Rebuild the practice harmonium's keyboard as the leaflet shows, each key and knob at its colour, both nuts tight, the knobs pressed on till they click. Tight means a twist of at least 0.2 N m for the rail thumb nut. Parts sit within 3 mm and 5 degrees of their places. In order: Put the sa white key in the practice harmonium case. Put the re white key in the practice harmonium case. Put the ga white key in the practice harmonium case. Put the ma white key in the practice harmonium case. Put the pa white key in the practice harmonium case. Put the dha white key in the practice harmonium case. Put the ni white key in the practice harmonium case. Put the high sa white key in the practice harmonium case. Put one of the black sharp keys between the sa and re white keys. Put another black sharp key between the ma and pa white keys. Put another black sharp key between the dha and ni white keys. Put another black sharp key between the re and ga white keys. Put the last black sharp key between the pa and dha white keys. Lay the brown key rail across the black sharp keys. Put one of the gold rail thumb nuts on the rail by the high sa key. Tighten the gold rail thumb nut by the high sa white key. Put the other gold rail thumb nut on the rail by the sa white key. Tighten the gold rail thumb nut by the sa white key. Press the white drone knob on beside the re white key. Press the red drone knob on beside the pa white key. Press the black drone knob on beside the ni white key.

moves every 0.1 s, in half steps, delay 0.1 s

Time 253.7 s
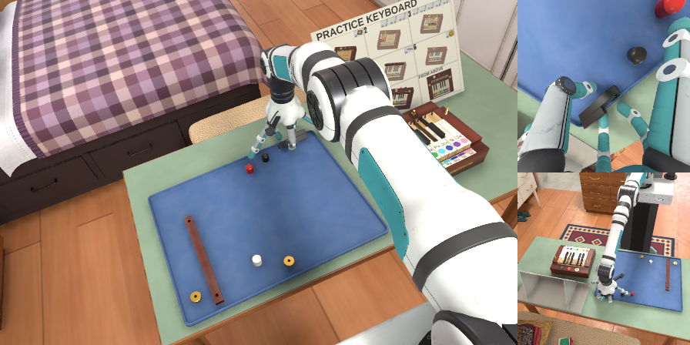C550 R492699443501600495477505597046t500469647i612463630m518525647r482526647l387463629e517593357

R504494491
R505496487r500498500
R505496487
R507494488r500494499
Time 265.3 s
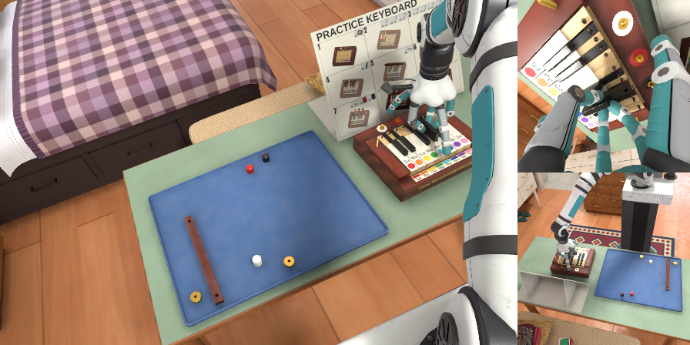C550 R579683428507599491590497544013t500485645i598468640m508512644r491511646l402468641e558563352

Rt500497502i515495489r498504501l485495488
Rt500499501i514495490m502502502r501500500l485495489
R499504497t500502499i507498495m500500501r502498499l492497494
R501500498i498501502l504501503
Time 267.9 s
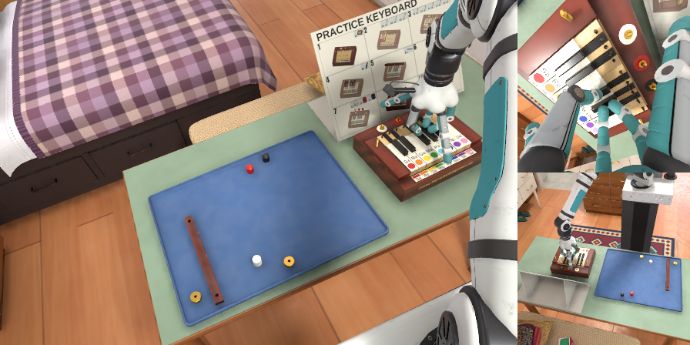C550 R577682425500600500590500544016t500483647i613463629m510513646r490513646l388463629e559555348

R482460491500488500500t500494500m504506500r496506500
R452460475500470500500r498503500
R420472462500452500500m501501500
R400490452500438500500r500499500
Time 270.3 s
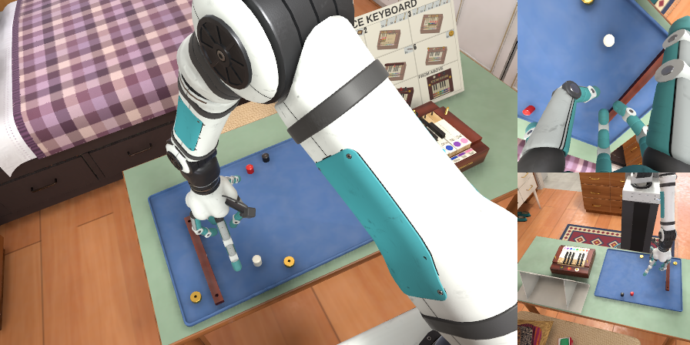C550 R447684365501600500401501484030t500477647i613463629m514519647r486518647l388463629e490544320

R444526472499462502500
R474532485499480502500
R491526494
R501512498
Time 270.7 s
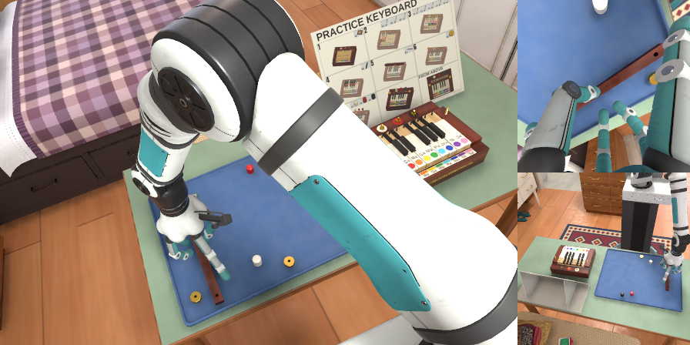C550 R436691360501600500408500461030t500477647i613463629m514519647r486518647l388463629e485549320

hold
hold
hold
hold
hold
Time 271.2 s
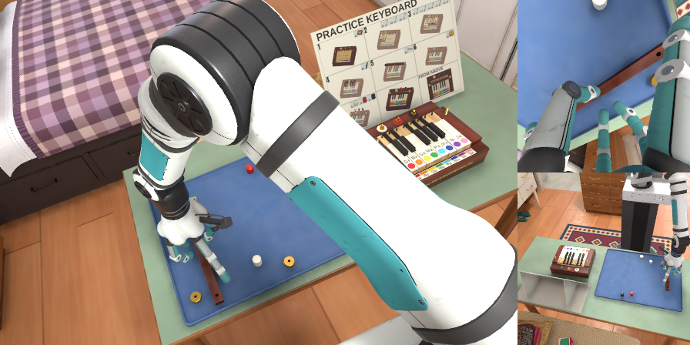C550 R436691360500600500408500462030t500477647i613463629m514519647r486518647l388463629e485549320

hold
R504500500
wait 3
R503514499
R503528499
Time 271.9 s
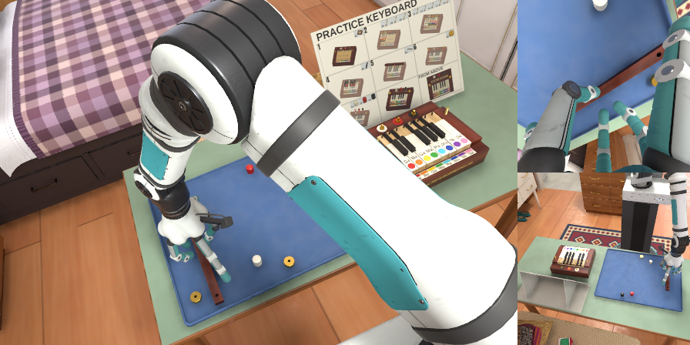C550 R436691360500600500408500462030t500477647i613463629m514519647r486518647l388463629e484550320

R502536501
R503536499
R503530499
R503524499502500501500
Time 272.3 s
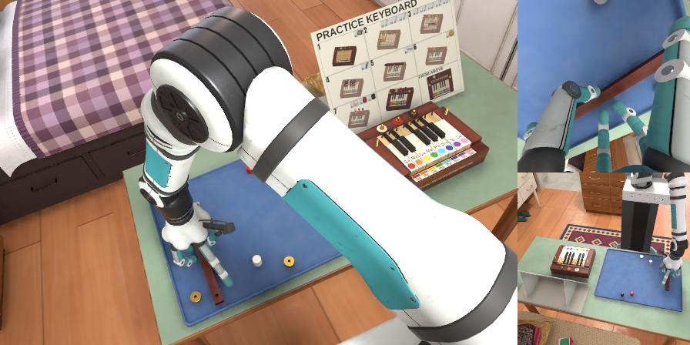C550 R436699360500600500408500462030t500477647i613463629m514519647r486518647l388463629e482555322

R503514499
hold
Rr500501500
hold
Rt500502500m499499500r501499500
Rt500505500m497496500r503496500
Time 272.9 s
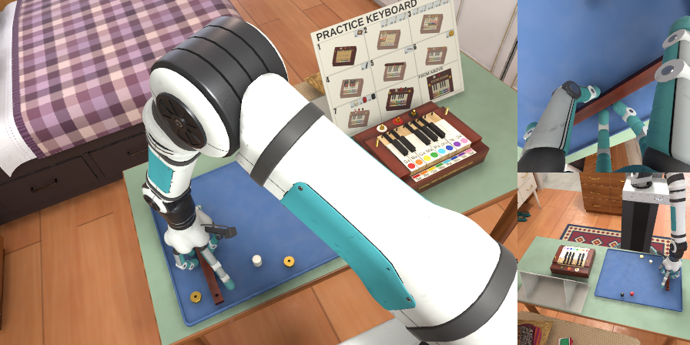C550 R436701360500600500408500462030t500477647i613463629m514519647r487518647l388463629e482556322

hold
Rt500505500r503496500
Rt500505500m496495500r503496500
Rt500500499r500499500
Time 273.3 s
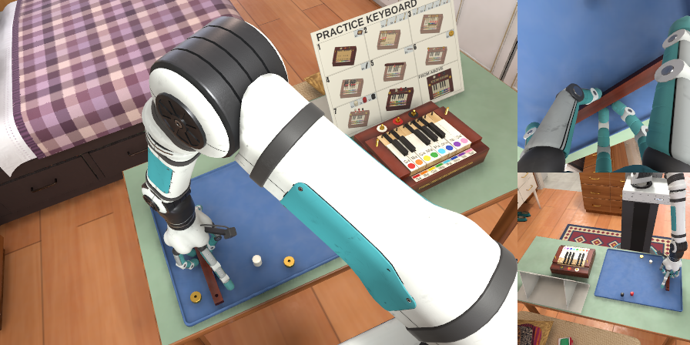C550 R436701360500600500408500462023t500482647i613463629m513517647r489515647l388463629e482556322

Rt500499499m496494499r500500499
Rt500499499m495493498
Rm495493498
Rm494493498
Rm497497498
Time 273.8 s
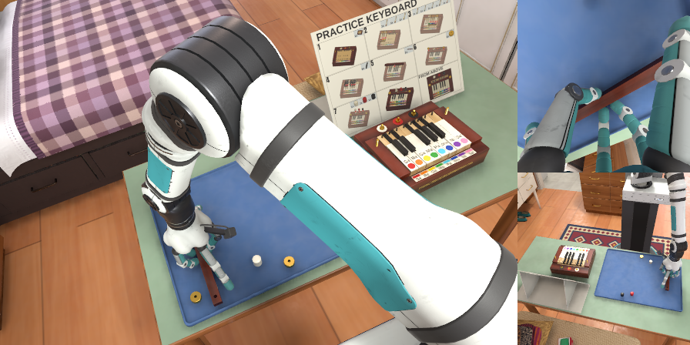C550 R436700360499600500408499462022t500480647i613463629m511515649r489515646l388463629e482556322

Rt500504498i499501501m496495497r502497499l501500501
Rt500507497i495502504m494492495r503495498l506502505
Ri493502506
R504502501i494502505l506502505
R504486501i494502505m496493496r502496498l506502505
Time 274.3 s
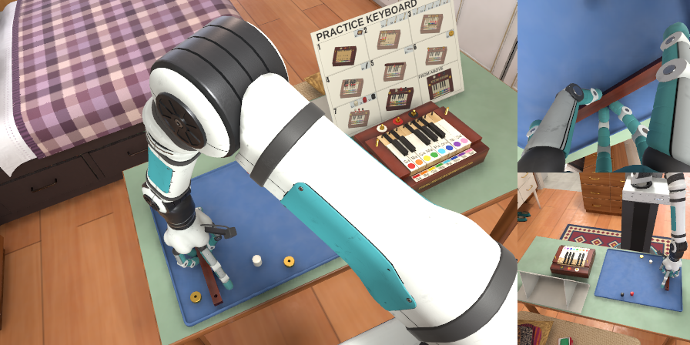C550 R436701360500600500408500462018t500482646i607465634m509514647r491514646l393465634e482556322

R506464502t500506497i494502505l506502505
R520446508500506500500i494502504m499494497l506502504
R542440519500512500500i494502504l506502504
R570452534500522500500i494502504r501496498l506502504
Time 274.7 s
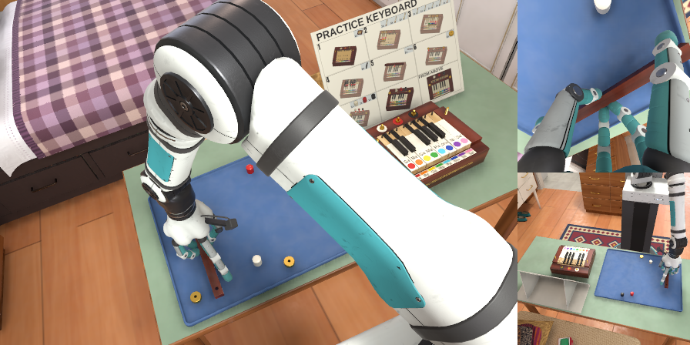C550 R441690363500600500406500466018t500482646i600468639m509513647r491514646l400467639e487547321

R593468547500530500500i493502504m499494498l507502504
R602476553500532500500
R604478553500534500500
R604478552501534498500i496501502m499494497r500495498l504501502
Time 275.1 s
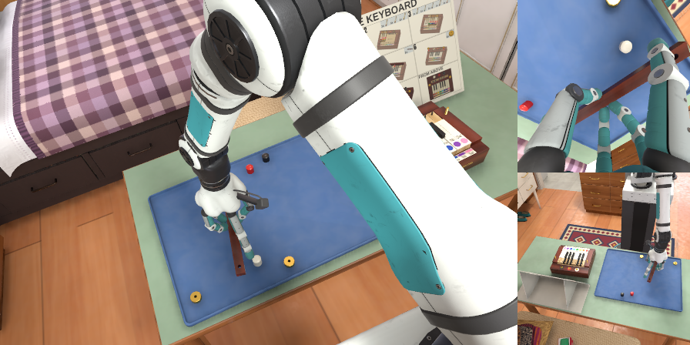C550 R462684374499600500401499490018t500481646i594469643m509513647r491514646l406469643e500540326

R604480552499532497500
R604482552498532499500
R604482553500534500500i497501501m500494498l503501501
R604484553501534498500
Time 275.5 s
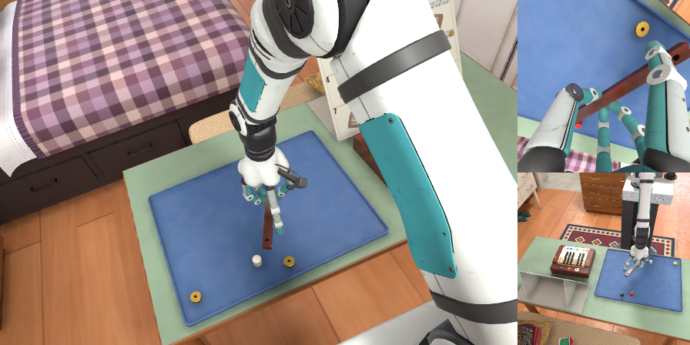C550 R485679386499600500401499515018t500481646i591470645m509513647r491513646l410470645e513537330

R604486552501534498500
R604486553501534498500
R606486554501532498500
R606488552500532500500
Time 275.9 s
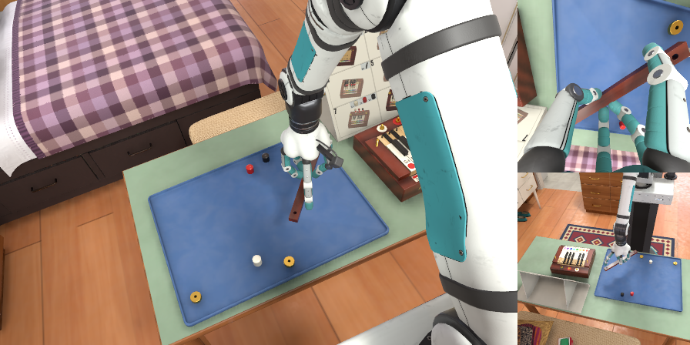C550 R508676398500600500408500540018t500481646i589471645m509513647r491513646l411471645e525537334

R604490552500534500500
R604490552501534498500m501494498r499495498
R604492553501534498500
R604494553501534498500
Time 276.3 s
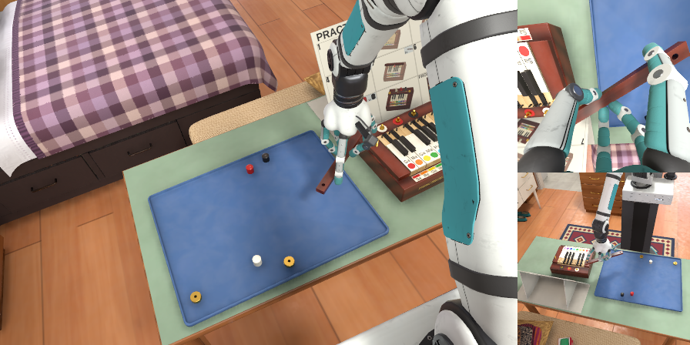C550 R531674410499600500422500563018t500481646i589471645m509513647r491513646l411471645e537540339

R604496552500534500500
R604496552502534501500
R604496552501532498500
R600498552501532498500
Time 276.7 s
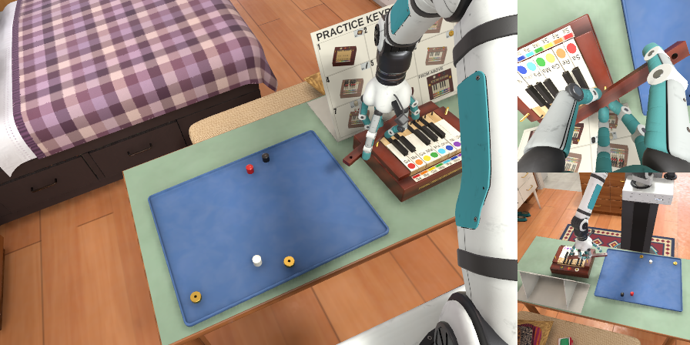C550 R555673422499600499441500581018t500481646i589471645m510513647r491513645l411471645e548546344

R592500549501530498500
R575506538501524498500
R556514526502518501500
R531524514502510501500
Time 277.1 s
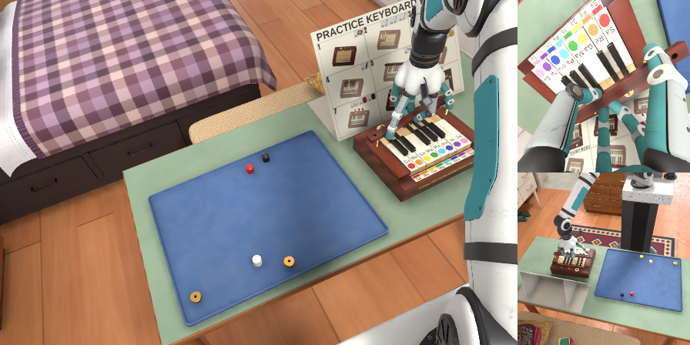C550 R571674431499600499457500590018t500481646i589471645m510513647r491513645l411471645e556555348

R513528505
R502518501
R501506498
hold
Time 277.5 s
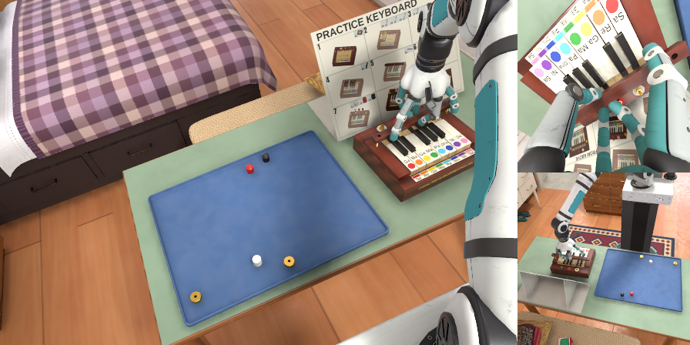C550 R573678432499600500458500591018t500481646i589471645m510513647r491513645l411471645e557558350

Rt500508496m501495498r498495499
hold
hold
R499500497
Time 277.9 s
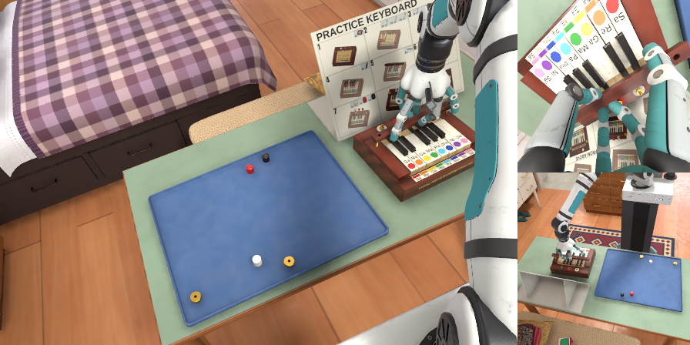C550 R573678432499600500458500591018t500481646i589471645m510513647r490513646l411471645e557558350

R497500497
hold
hold
hold
R498502499499502497500
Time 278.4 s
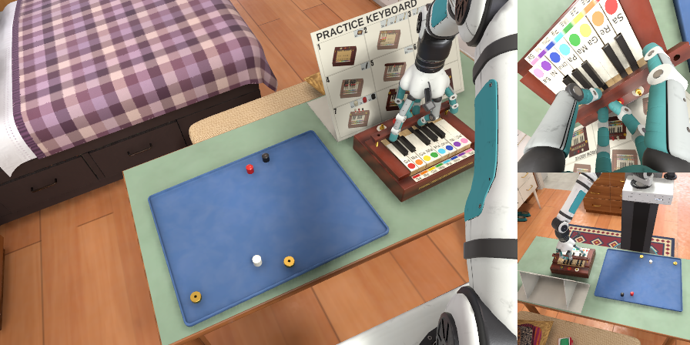C550 R573678432499600500458500591018t500481646i589471645m510513647r490513646l411471645e557558350

R497502501498502495500
hold
R501504498
R501508498
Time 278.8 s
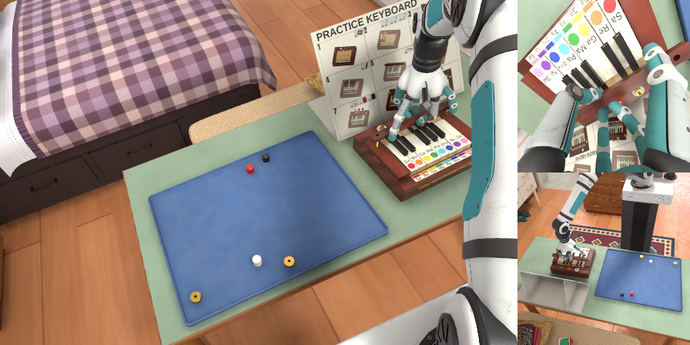C550 R572678433502600499459502591018t500481646i589471645m510513647r490513646l411471645e556559350

R501512498
R501514498r500495498
R501514498499500502500
R501508498
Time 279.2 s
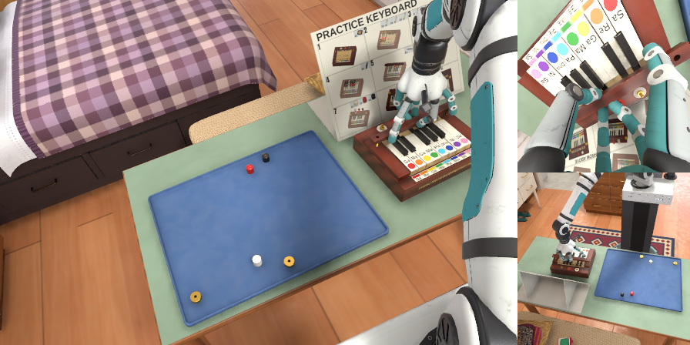C550 R573681433501600499459502591018t500481646i589471645m510513647r489513646l411471645e556561351

hold
hold
R501504498
R501508498
